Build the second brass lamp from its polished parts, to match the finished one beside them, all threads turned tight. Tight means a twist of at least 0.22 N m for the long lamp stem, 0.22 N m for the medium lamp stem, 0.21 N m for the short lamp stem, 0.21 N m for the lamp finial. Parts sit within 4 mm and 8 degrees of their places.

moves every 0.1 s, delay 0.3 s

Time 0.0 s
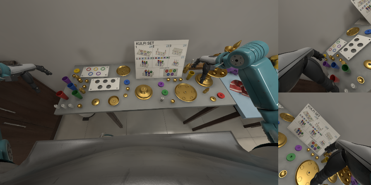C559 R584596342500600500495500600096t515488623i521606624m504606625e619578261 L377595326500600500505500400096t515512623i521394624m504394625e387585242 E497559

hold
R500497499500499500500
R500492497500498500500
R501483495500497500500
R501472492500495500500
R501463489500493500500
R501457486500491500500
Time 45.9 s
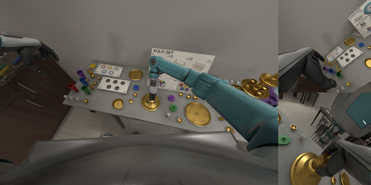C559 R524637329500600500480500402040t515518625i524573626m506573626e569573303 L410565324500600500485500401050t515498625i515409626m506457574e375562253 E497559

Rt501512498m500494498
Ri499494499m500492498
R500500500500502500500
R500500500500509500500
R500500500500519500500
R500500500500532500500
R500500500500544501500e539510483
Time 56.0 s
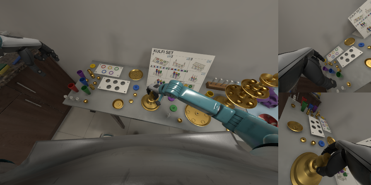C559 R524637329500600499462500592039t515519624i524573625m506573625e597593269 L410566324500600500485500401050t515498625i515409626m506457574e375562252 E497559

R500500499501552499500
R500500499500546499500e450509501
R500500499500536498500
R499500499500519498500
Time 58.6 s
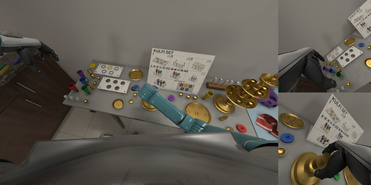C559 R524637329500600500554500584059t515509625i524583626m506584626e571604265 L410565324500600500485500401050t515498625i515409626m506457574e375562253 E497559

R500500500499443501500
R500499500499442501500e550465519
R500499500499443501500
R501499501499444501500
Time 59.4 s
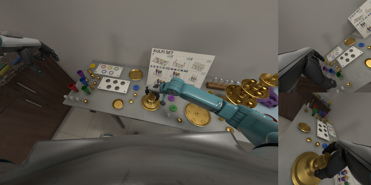C559 R524638329502600500416501554060t515509625i524584626m506584626e605581279 L410566324500600500485500401050t515498625i515409626m506457574e375562252 E497559

R499499501499448500500
R499499501499445500500
R499499500499443500500
R499499500500442500500
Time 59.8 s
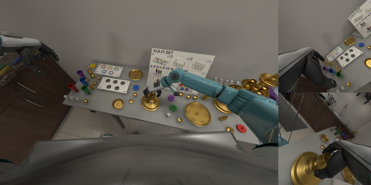C559 R525638329501600501401501484060t515509625i524584626m506584626e597576290 L410566324500600500485500401050t515498625i515409626m506457574e375562252 E497559

R499499500500447500500e452484525
R500499500500455499500
R500499500500469499500
R500499500499485499500
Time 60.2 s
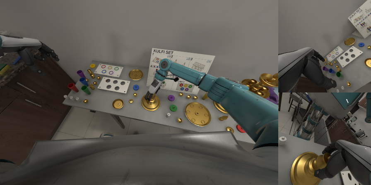C559 R524638329499600501453500412060t515509625i524584626m506584626e578572301 L410566324500600500486500401050t515498625i515409626m506457574e375562252 E497559

hold
R500500500
hold
Rt500505500i500495500m500495500
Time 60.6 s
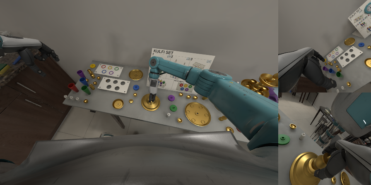C559 R524638329499600500480500402060t515509625i524584626m506584626e570569304 L410566324500600500485500401050t515498625i515409626m506457574e375562252 E497559

hold
Rt500505500i500495500m500495500
Rt500504500i500495500m500494500
Rt500504500i500494500m500494500
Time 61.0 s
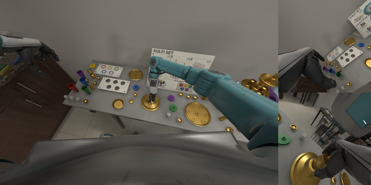C559 R524638329500600500480500402053t516513625i524580626m506581626e570570304 L410566324500600500485500401050t515498625i515409626m506457574e375562252 E497559

Rt500504500i500494500m500494500
Rt499504500i500494500m500494500
Rt499500500i500498500m500499500
Rt500506499i499496499m500497499
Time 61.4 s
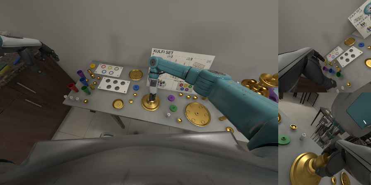C559 R524638329500600500480500402042t516517625i524574626m506574626e569570304 L410566324500600500485500401050t515498625i515409626m506457574e375562252 E497559

Rt501513498i499494499m500495498
Rt501517497i499492498m500492497
Ri499491498
Rt501517497i499489498m500491497
R500500500500502500500
R500500500500508500500t502517497
R500499500500518500500
R500500500500530500500e529504493
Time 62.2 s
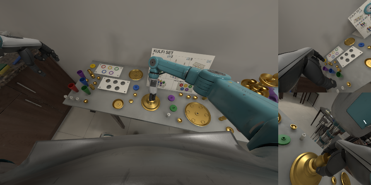C559 R524638329500600500477500403039t515519625i525572626m506572625e570570304 L410566324500600500485500401050t515498625i515409626m506457574e375562252 E497559

R500500500500543500500
R501500500500550500500
R501500500500553501500
R501500500500554501500
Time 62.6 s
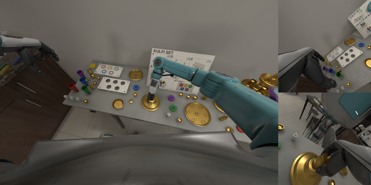C559 R524637329501600500440501420038t515518625i525572626m506572625e581571301 L410565324500600500485500401050t515498625i515409626m506457574e375562253 E497559

R501500500500554500500
R501500500500552500500
R500500499500548501500e521512471
R501500499500547501500
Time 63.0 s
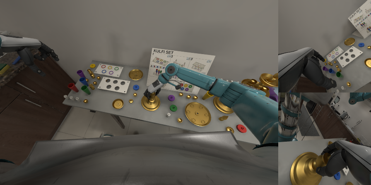C559 R524638329501600500401501486038t515519625i525572626m506572625e599575290 L410565324500600500485500401050t515498625i515409626m506457574e375562253 E497559

R501500499500548500500e503523471
R500500499501548500500
R500500499501551500500t504517497i498490498m500491498
R500500499501553500500
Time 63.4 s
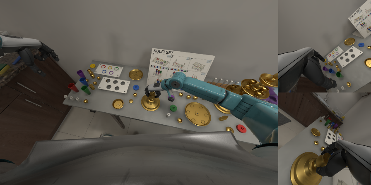C559 R524638329501600499421501561038t514519625i525572626m506572625e605582278 L410566324500600500485500401050t515498625i515409626m506457574e375562252 E497559

R500500499501554500500
R500500499500554500500
R499500499500554499500e446525493
R499500499500553499500
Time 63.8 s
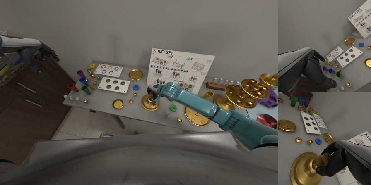C559 R524638329500600500477500597038t516519625i524572626m506572626e594596268 L410566324500600500485500401050t515498625i515409626m506457574e375562252 E497559

R499500499500547499500
R499500499500539499500
R499500499500523499500
R499499499500508499500
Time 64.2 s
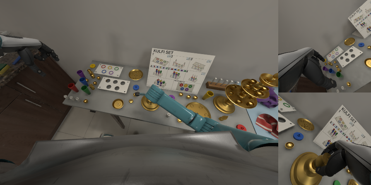C559 R525638329499600500550501587038t516519625i524572626m506572626e572604266 L410565324500600500485500401050t515498625i515409626m506457574e375562253 E497559

hold
hold
Rt501509499i499495499m500496499
Rt499500500i500499500m500499500
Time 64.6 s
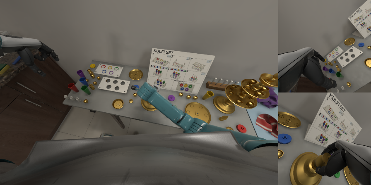C559 R525638329500600500566500575041t516517625i524574626m506573626e565604266 L410565324500600500485500401050t515498625i515409626m506457574e375562252 E497559

Rt500499500i500501500m500501500
Rt500498500i500501500m500501500
Rt500498500i500502500m500502500
R499500500t500497500i500502500m500502500
Rt500493499i500509499m500509499
Ri499509500m500512499
Rt499496500i499506500m500507500
Rm500502500
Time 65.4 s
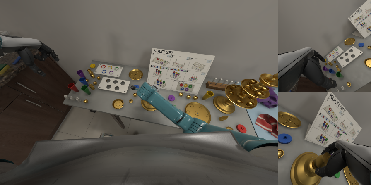C559 R524638329500600500566500575049t516514625i524578626m506577626e564604266 L410565324500600500485500401050t515498625i515409626m506457574e375562253 E497559

Rm500499500
hold
R500500500500497500500
R500500500500492500500
R500500500500482500500e522498501
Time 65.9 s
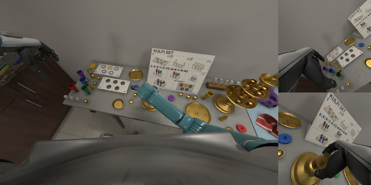C559 R524638329500600500566500575060t515509625i523584626m506584626e564604266 L410565324500600500485500401050t515498625i515409626m506457574e375562253 E497559

R501500500500470500500
R501500500500460500500
R500501500500451500500e553485503
R500500500500446500500
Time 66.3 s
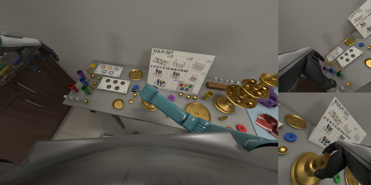C559 R524638329500600500544500590060t515509625i523584626m506584626e573603266 L410566324500600500485500401050t515498625i515409626m506457574e375562252 E497559

R500500500499445501500
R500499500499445501500
R500499500499445501500
R501500500499447501500
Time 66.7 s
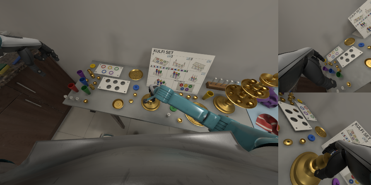C559 R524638329501600500460501592060t515509625i523584626m506584626e595595269 L410565324500600500485500401050t515498625i515409626m506457574e375562253 E497559

R501500501500451501500
R501499501500454501500e503470530
R500499502499454501500
R500499502499453501500
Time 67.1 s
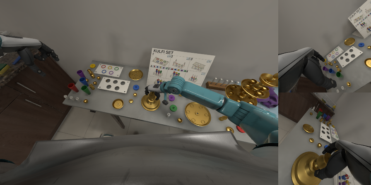C559 R524638329502600500412501547060t515509625i523584626m506584626e605581279 L410565324500600500485500401050t515498625i515409626m506457574e375562252 E497559

R499499500499455501500
R499498500500460501500
R499499500500474501500
R500500500500490500500
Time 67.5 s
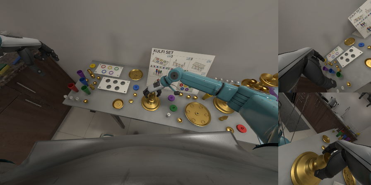C559 R525638329500600500402500481060t515509625i523584626m506584626e599574290 L410565324500600500485500401050t515498625i515409626m506457574e375562253 E497559

R500500501500498499500
R500500500
Rt500501500m500498500
Rt500504500i500496500m500495500
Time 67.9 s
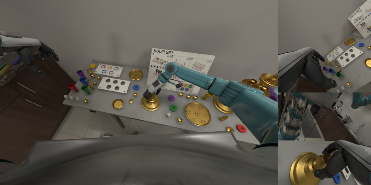C559 R524637329500600500409500458060t515509625i523584626m506584626e594574294 L410565324500600500485500401050t515498625i515409626m506457574e375562253 E497559

Rm500495500
Rt500504500m500495500
Rt500504500i500495500m500495500
Rt500504500m500495500
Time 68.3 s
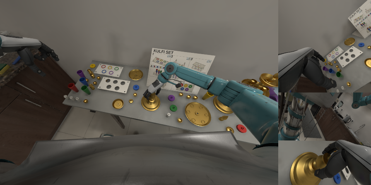C559 R524638329500600500409500459054t515512625i523581626m506580626e594574294 L410565324500600500485500401050t515498625i515409626m506457574e375562253 E497559

Rt500504500i500495500m500495500
Rt500504500i500494500m500495500
Rt500505500i500494500m500494500
Rt500499500i500496500m500500499
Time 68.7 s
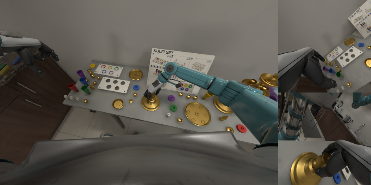C559 R524638329500600500409500459044t515516625i523576626m506574626e594574294 L410565324500600500485500401050t515498625i515409626m506457574e375562253 E497559

Rt501512498i500494499m500494498
Rt502527493i499487496m500487495
Rt503540486i498480494m500481493
R500500500500501500500
R500499500500503500500t504538486i497479494m499480492
R500499500500511500500
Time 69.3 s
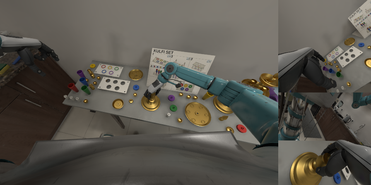C559 R524638329500600500409500459038t515519624i524572626m506572625e594574293 L410565324500600500485500401050t515498625i515409626m506457574e375562252 E497559

R500499500500521500500
R500500500500534500500
R499501500500545500500e523511473
R499501499500551500500e514527462
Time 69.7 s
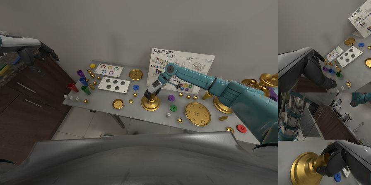C559 R525638329500600500405500469037t515520624i524572625m506572625e597575291 L410565324500600500485500401050t515498625i515409626m506457574e375562252 E497559

R499501499500552501500e500540454
R500502500500549501500e491538458
R501502500500544500500
R501502501500531499500t508539486m500480493
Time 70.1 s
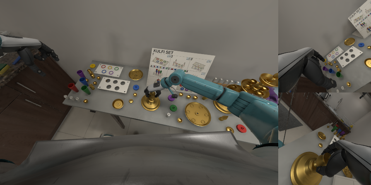C559 R524638329501600500406501534037t514520624i524571625m506572625e603585276 L410565324500600500485500401050t515498625i515409626m506457574e375562252 E497559

R501502501500514499500
hold
hold
R501502500500512500500t511539486
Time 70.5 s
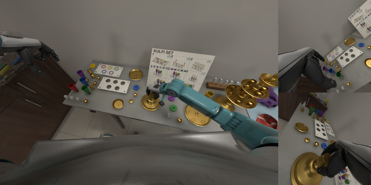C559 R524638329500600500437500578037t511520624i524571625m507572625e599593268 L410566324500600500485500401050t515498625i515409626m506457574e375562253 E497559

R501502500500521500500
R501502500500517499500
hold
Rt514539486m497479492
